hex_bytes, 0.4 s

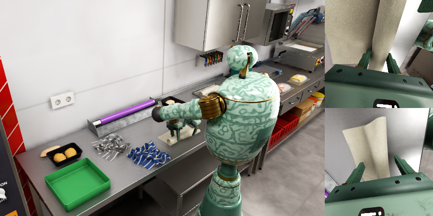R 216 1047 1599, -17 97 18, 65 25 -71, 86. L 121 1071 1526, 15 98 -16, 66 -21 -72, 43. Base. Camera 1105, 1 48 88, 100 -3 0

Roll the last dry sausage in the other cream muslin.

7F7804898B0780E7FF48A8027E48005468027F9A24800800800
